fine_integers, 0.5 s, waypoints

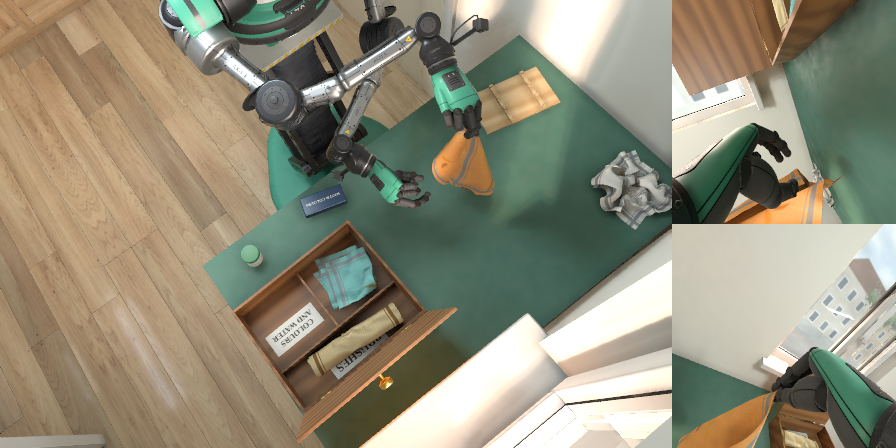R 584 103 1161, 46 -12 -88, 85 -22 48, 0, tips 16 41 126, 25 50 126, 7 46 125, -10 43 56, -22 42 51. L 547 11 938, 38 83 -40, -91 41 1, 32, tips 15 -23 124, 24 -70 125, 6 -70 125, -10 -40 66, -21 -39 60. Base. Camera 951 -352 2203, -34 11 -93, 59 80 -12
58433,10327,116073,21489,16582,4192,0,1624,4097,12609,2480,4963,12554,698,4602,12466,-1005,4323,5582,-2167,4172,5082,54667,1127,93770,-11133,17388,7346,3226,1512,-2317,12421,2353,-7048,12542,616,-7036,12516,-990,-4040,6578,-2105,-3891,5960,0,0,0

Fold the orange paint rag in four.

58423,10329,116083,21489,16579,4192,44,1752,6768,11599,2023,3756,12051,473,3707,11951,-1019,4352,5563,-2126,4171,5079,54829,2304,93674,-9459,17903,6368,3369,1512,-2216,12421,2335,-7071,12536,616,-7136,12516,-996,-4048,6573,-2075,-3882,5965,14,1,0
